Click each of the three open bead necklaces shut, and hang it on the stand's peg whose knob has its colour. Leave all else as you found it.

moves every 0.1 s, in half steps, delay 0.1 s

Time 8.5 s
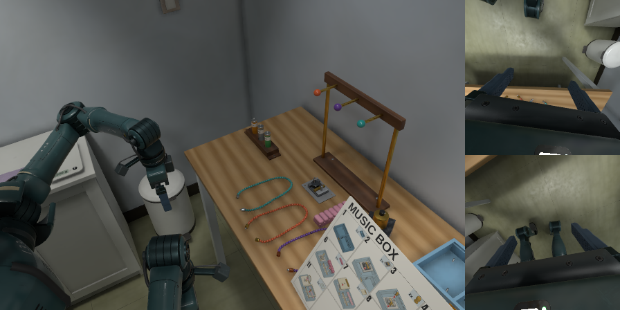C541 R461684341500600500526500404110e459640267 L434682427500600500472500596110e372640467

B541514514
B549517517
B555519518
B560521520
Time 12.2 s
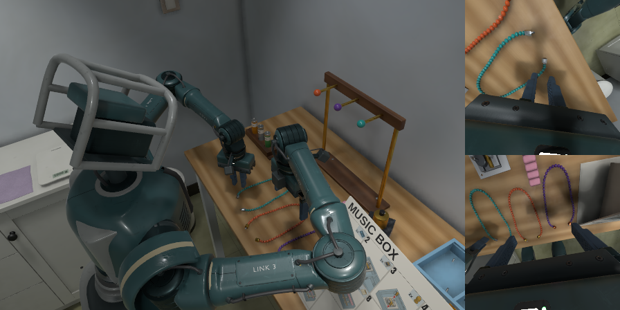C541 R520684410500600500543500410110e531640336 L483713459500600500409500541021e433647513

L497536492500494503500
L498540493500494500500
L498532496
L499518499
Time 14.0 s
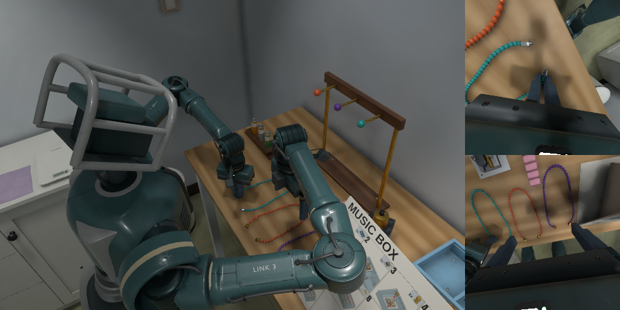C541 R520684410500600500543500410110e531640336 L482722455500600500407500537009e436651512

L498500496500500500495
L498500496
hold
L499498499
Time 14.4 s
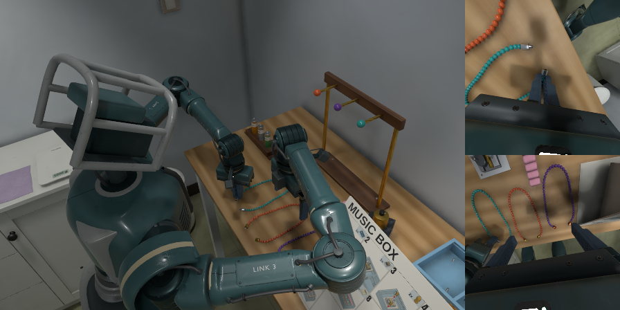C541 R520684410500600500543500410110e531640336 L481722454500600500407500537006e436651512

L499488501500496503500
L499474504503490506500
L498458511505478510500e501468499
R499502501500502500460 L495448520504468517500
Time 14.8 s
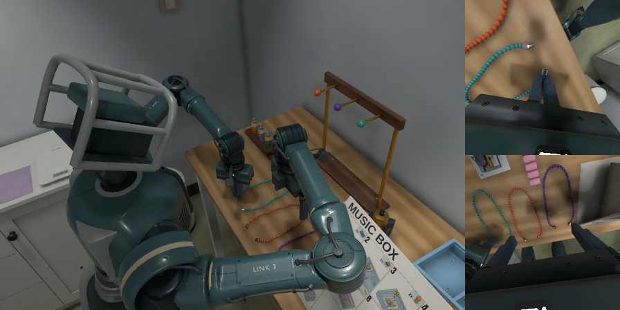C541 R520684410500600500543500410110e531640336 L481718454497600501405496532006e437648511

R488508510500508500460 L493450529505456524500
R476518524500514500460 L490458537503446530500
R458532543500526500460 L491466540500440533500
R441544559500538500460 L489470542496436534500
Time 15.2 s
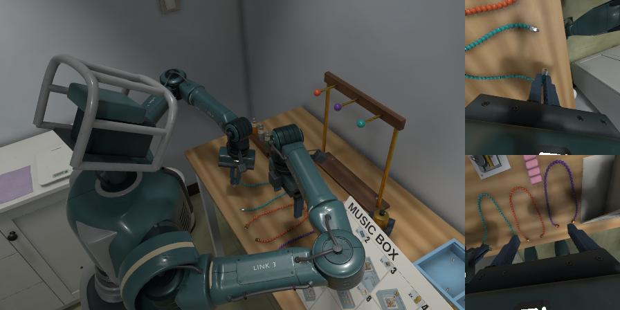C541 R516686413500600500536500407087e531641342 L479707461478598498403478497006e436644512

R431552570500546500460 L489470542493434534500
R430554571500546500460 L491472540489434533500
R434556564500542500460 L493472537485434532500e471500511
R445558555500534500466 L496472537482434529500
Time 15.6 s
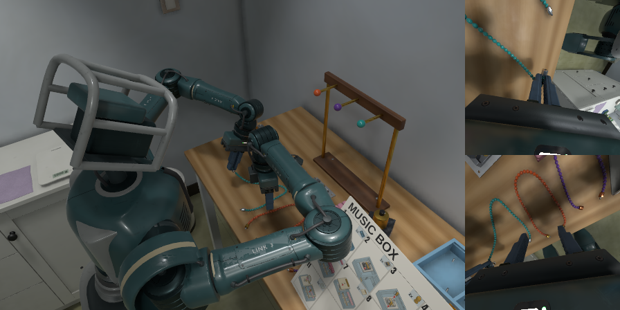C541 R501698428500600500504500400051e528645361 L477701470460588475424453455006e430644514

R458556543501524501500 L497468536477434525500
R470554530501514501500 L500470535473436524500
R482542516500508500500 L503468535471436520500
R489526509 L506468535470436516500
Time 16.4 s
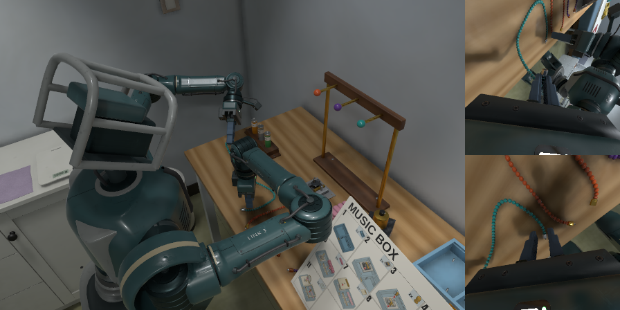C541 R492713437500600499487499401022e525652371 L478687485494554416496416447006e407651519

L503492508493486499500
L500498503497496500500
hold
hold
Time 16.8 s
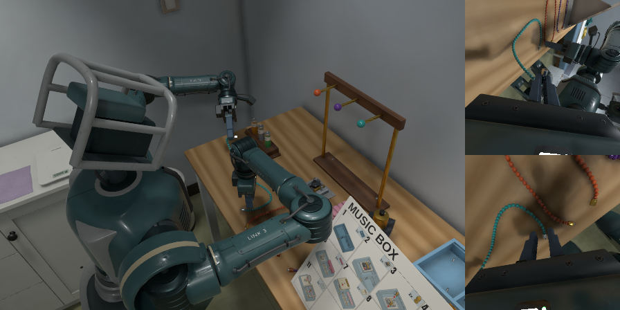C541 R492712437500600500487500401022e525652371 L479686487502549413501413451006e405651519

hold
hold
L499500499
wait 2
L500500500
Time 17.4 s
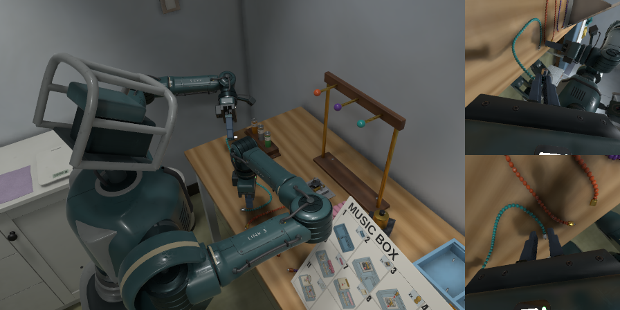C541 R492712437500600500487500401022e525652371 L479686487502550413501413450006e405651519

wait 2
R499508501
R496520502501496501500
R496534502501492501500
R496542499500490500500
R496538499501492499500
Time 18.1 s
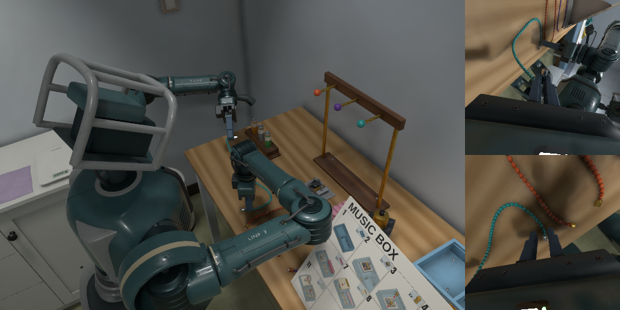C541 R491718438499600500491500400022e525655371 L479686487502550413501413450006e405651519

R497522500
R500510500
hold
R500502500
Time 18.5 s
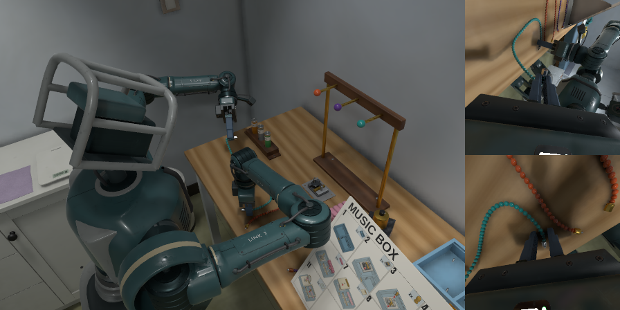C541 R491722437500600501493501400022e525657371 L479686487502550413501413450006e405651519

hold
R500502500500500500488
R500500500
hold
R499498501
R497498500
R494498500
R492500500
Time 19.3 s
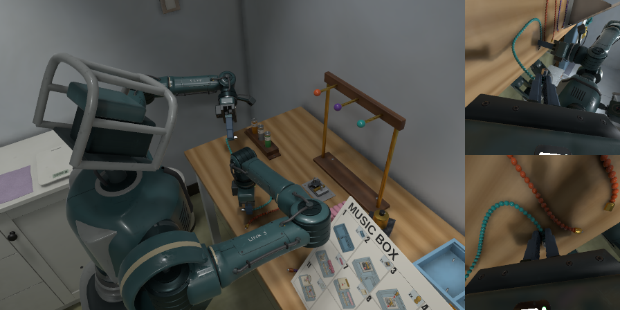C541 R490722438500600501493501400009e525657372 L479686487502550413501413450006e405651519

R489500501
R489500501
R492500500
R494500500500500500491
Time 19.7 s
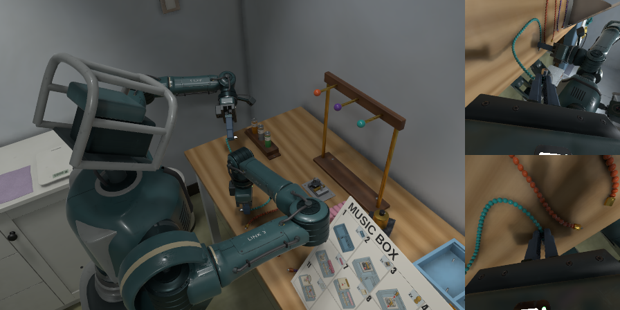C541 R488722438500600501493501400009e524657373 L479686487502550413501413450006e405651519

R496500502
R496500502
R497500500
hold
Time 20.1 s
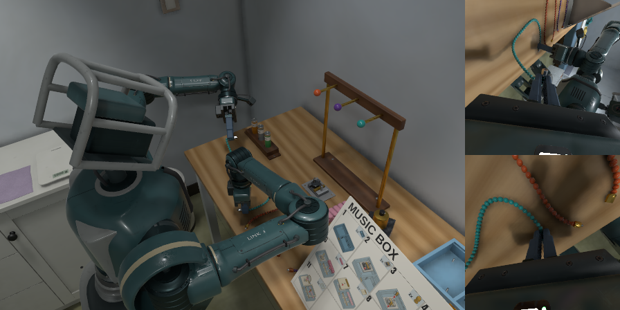C541 R487722438500600501493501400006e524657373 L479686487502550413501413450006e405651519

R499494499
R500484500503500500500
R504464501510498501500
R510446501517498499500
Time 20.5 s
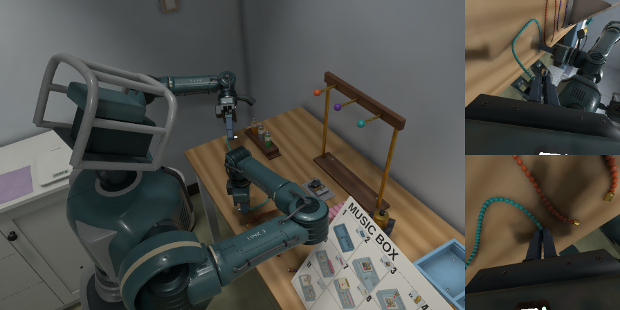C541 R487719438500600502493502400006e525655371 L479686487502550413501413450006e405651519

R520428499528498499500 L505496488
R532416497540498498500 L510488471
R544408494552496499500 L520474445e514484499
R549402491561494499500 L530462419
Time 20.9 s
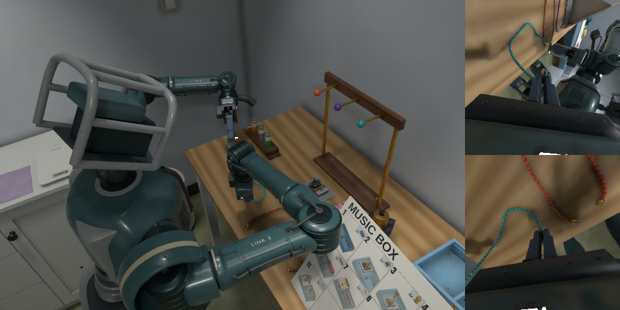C541 R493703438501596527495527404006e530649354 L480684483501549413501413451006e406650519

R552398488566494498500 L539456400
R552396488568496500500 L542452392500498500500
R549400493564496501500e490522377 L540450390
R542412498557496500500e483520406 L538454396e553472489
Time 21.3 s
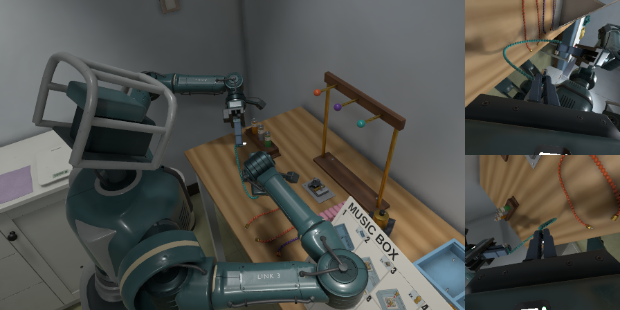C541 R504680435500572570499570428006e531652325 L489674461502550413501413450006e415646518

R533432511543498501500 L531464407e549470488
R520460523526498502500 L520476421
R508482529511498499500 L510488444
R503494524 L504496466
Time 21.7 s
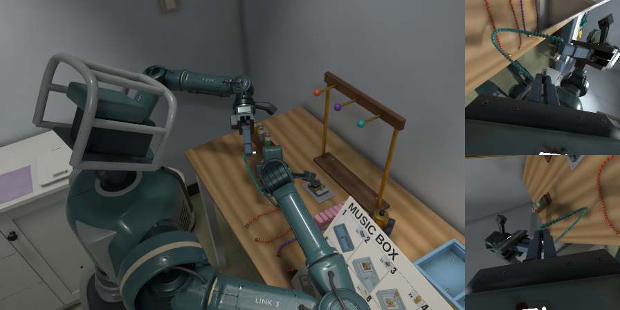C541 R510668438498550586500586450006e530655320 L494668442501550413501413450006e424641516

R499500516 L501500482
R500502506500502500500
hold
R500500500
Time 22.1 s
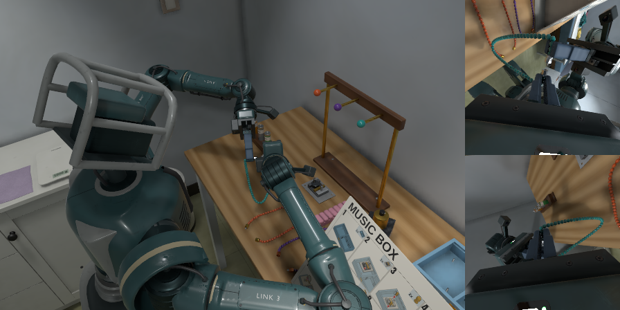C541 R510667441499550587501587450006e530655322 L495667438502550413501413450006e425641515

hold
hold
hold
R493502496
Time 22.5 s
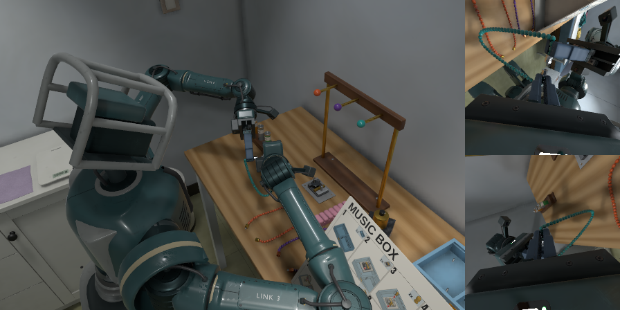C541 R510667441499550587500587450006e530655322 L495667438502550413501413450006e425641515

R487502494
R488502495
R493500499
R492500500
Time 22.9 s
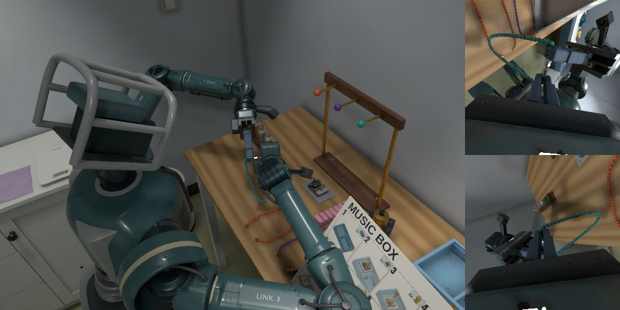C541 R508668440499550587500587450006e530655322 L495667438502550413501413450006e425641515

R490500499
R487500499
R483500501
R479500500
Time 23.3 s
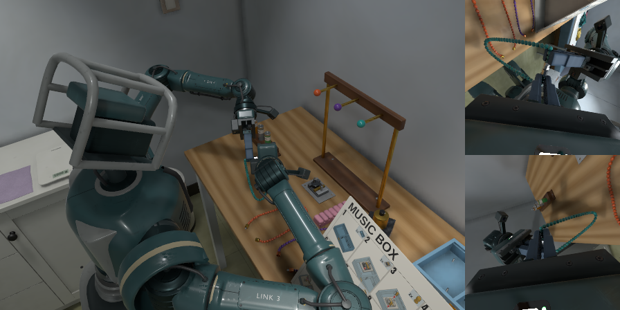C541 R506668440499550587500587450006e531656323 L494667438501550413501413450006e424641515

R476500500
R476500500 L507498501501498499500
R477500501
R477500501
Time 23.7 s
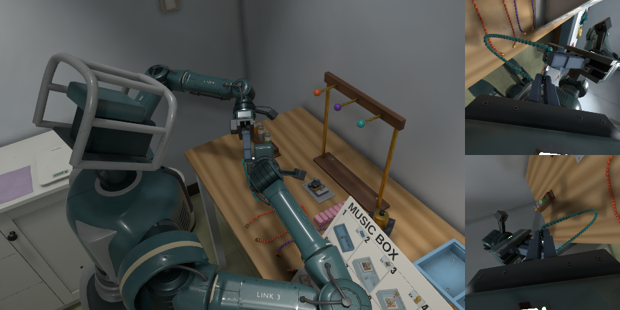C541 R505668439502550587500587450006e531656324 L493667438500550413501413450006e424641515

R480500501
R490500502
R501500501
R510500501
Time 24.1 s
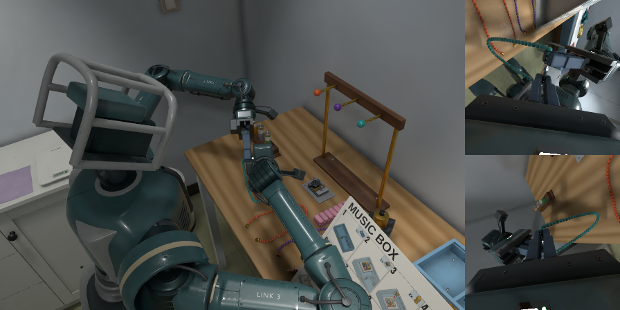C541 R505668440501550587500587450006e531656323 L494667438500550413501414450006e425641515

R513500501 L507500501
R510500501
R506500500
hold
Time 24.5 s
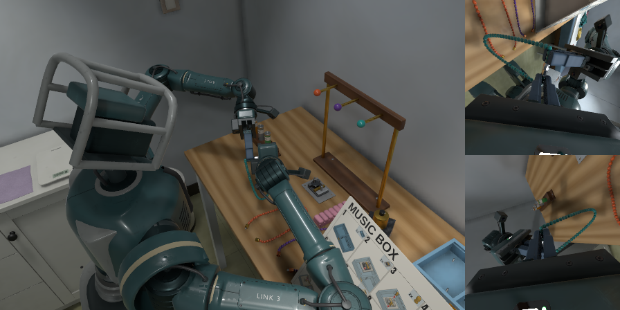C541 R507668440498550587500587450006e530656322 L495667438502550414501413450006e425641515

hold
hold
L499500499500500500518
hold
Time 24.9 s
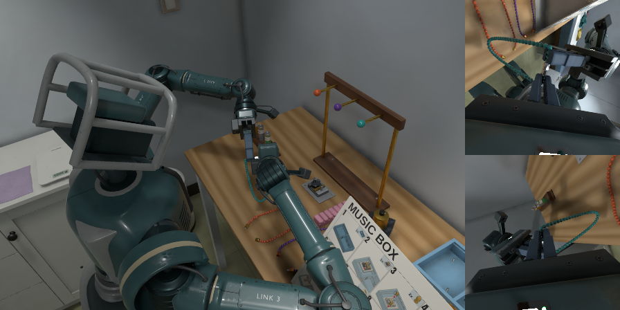C541 R507668440498550587500587450006e530656322 L495667438502550414501413450006e425641515

hold
hold
L500498503
L501494511
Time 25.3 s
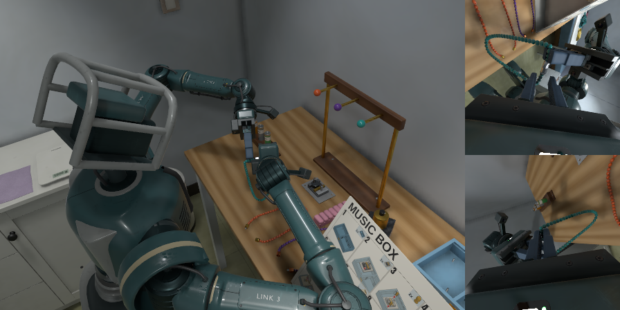C541 R507668440499550587500587450006e530656322 L495667438502550414501414450024e424641515

L500488521
L495480541
L489476563
R507496498500504500500 L478480580
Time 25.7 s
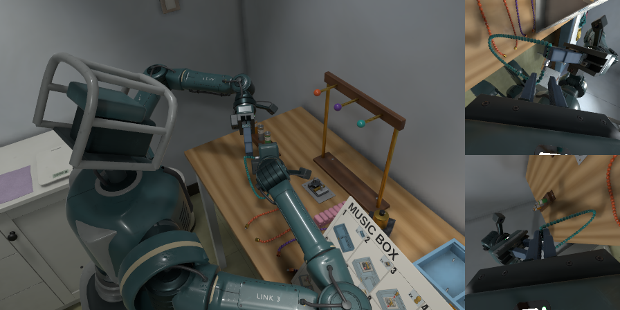C541 R507668440499550587500587450006e530656322 L494664445502550413501413450024e421641516

R517488496497510500500 L469488588
R531478493494520500500 L469494572
R545472489492528500500 L475498551
R562464486487538502500e502456507 L487502526
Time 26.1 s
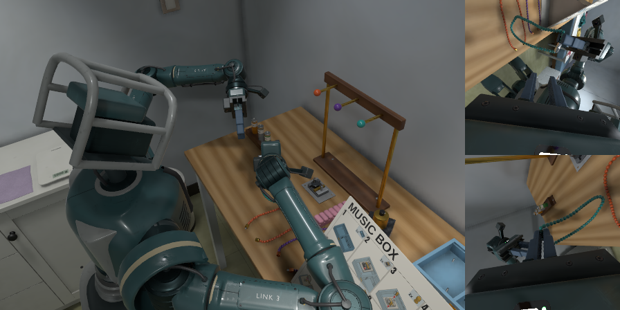C541 R512665438508552585495585448006e531652323 L488661462502550413501413450024e412643518

R574456481485548502500e499444516 Le497494500
R580450478485552505500e498442523
R584446476485554508500
R582446475485554508500
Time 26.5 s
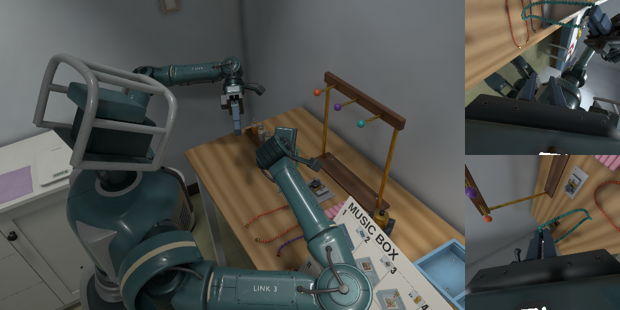C541 R528655434533562571473579445006e530640327 L487662464502550413501413450024e411642518

R582446475485554508500 L500500500
R580446475486554509500
R572450474489550509500
R563456479492544509500
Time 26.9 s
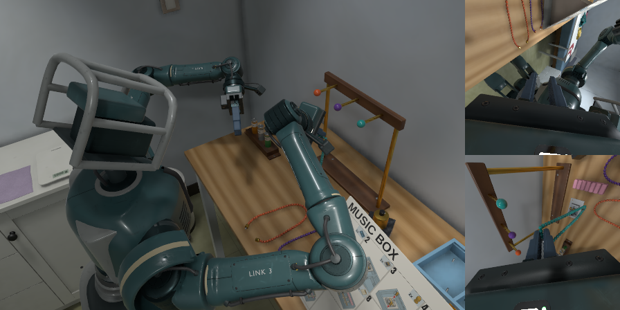C541 R546643429553571546446570453006e528629335 L487662464502550413501413450024e411642518

R550466483493536507500
R535476488496524504500
R522482490497516503500
hold
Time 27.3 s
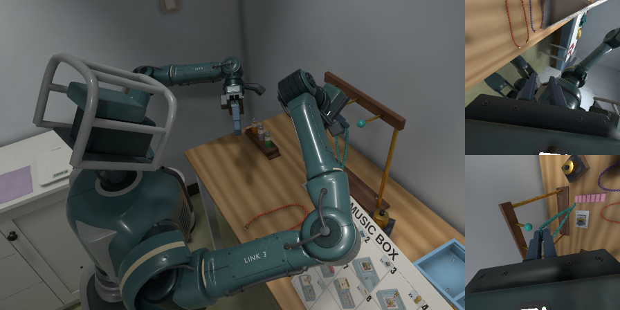C541 R555636425558576530433565465006e527624340 L487662464502550413501413450024e411642518

R503496500500502500500
hold
hold
hold
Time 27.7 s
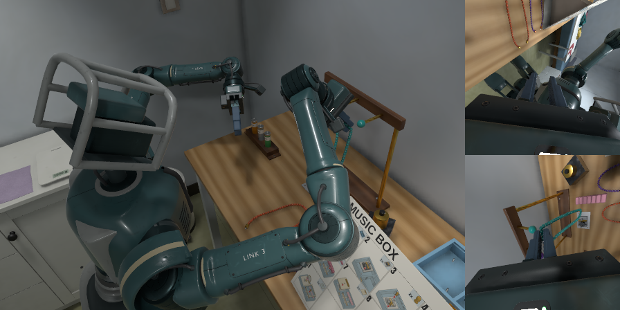C541 R556635425558576528431564466006e526624341 L487662464502550413501413450024e411642518

hold
hold
hold
hold
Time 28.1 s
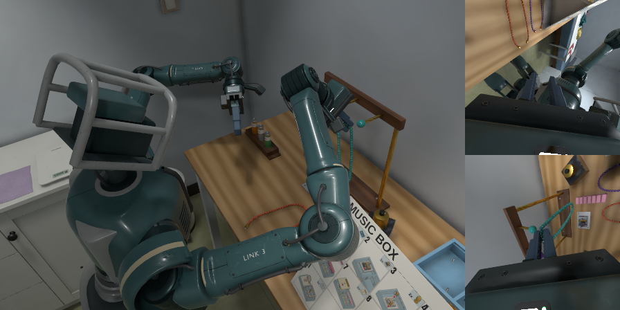C541 R556635425558576529432565466006e527624341 L487662464502550413501413450024e411642518

hold
hold
hold
hold
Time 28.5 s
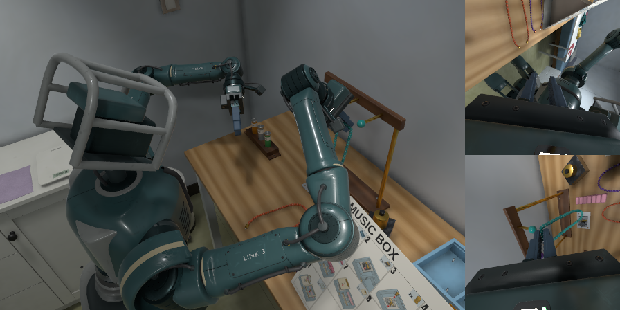C541 R556635425558576529432565466006e527624341 L487662464502550413501413450024e411642518

hold
hold
hold
hold
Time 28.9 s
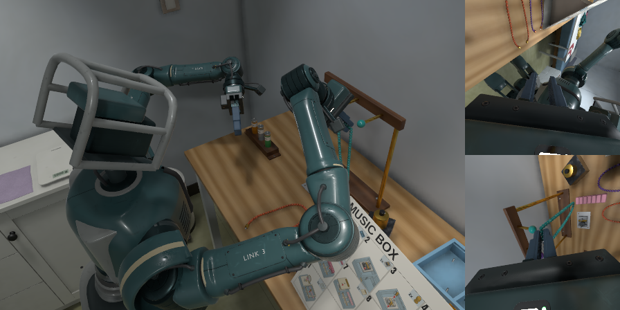C541 R556635425558576529432565466006e527624341 L487662464502550413501413450024e411642518

hold
hold
hold
hold
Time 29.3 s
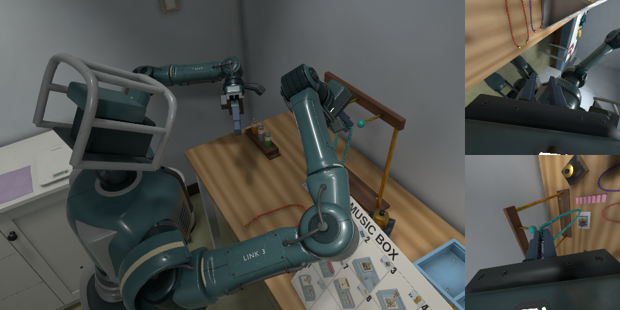C541 R556635425558576529432565466006e527624341 L487662464502550413501413450024e411642518

hold
hold
hold
hold
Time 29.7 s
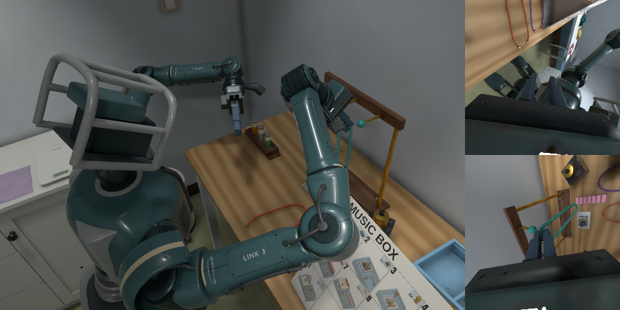C541 R556635425558576529432565466006e527624341 L487662464502550413501413450024e411642518

hold
hold
hold
hold
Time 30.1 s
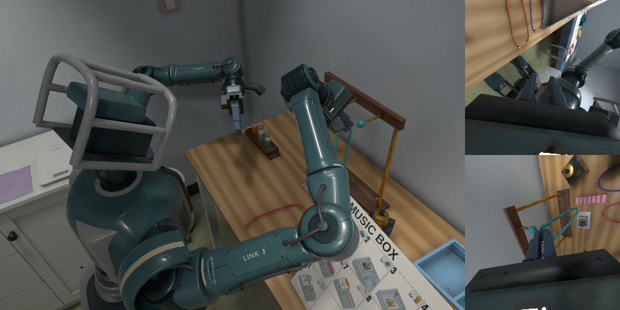C541 R556635425558576529432565466006e527624341 L487662464502550413501413450024e411642518

hold
hold
hold
hold
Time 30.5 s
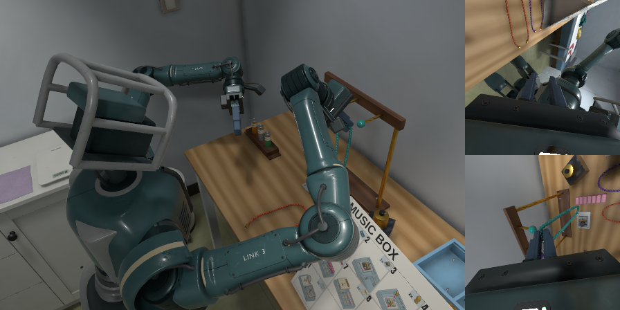C541 R556635425558576529432565466006e527624341 L487662464502550413501413450024e411642518

hold
hold
hold
hold
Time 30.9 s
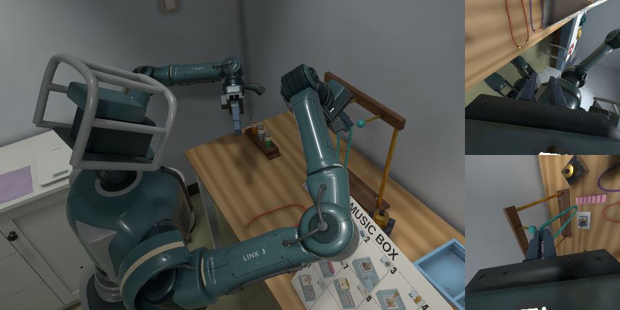C541 R556635425558576529432565466006e527624341 L487662464502550413501413450024e411642518

hold
hold
hold
hold
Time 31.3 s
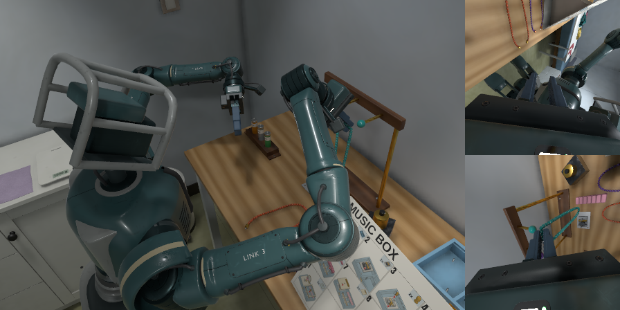C541 R556635425558576529432565466006e527624341 L487662464502550413501413450024e411642518

hold
hold
hold
hold
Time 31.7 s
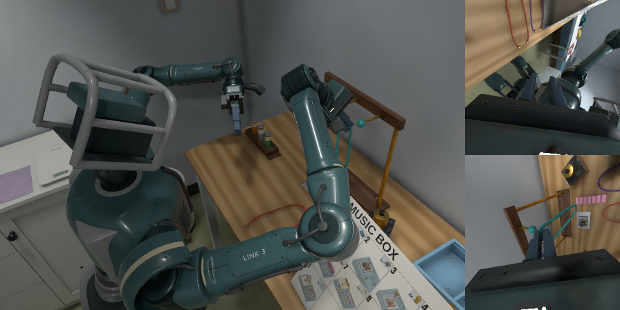C541 R556635425558576529432565466006e527624341 L487662464502550413501413450024e411642518

hold
hold
hold
hold
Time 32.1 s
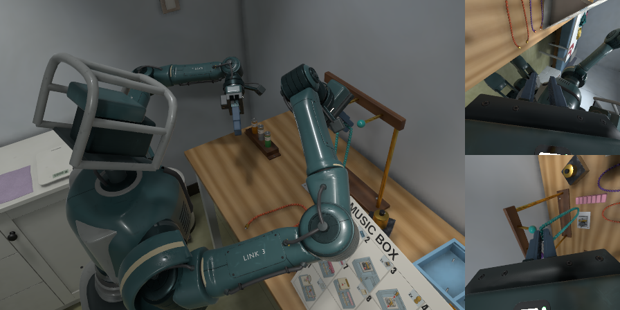C541 R556635425558576529432565466006e527624341 L487662464502550413501413450024e411642518

hold
hold
hold
hold
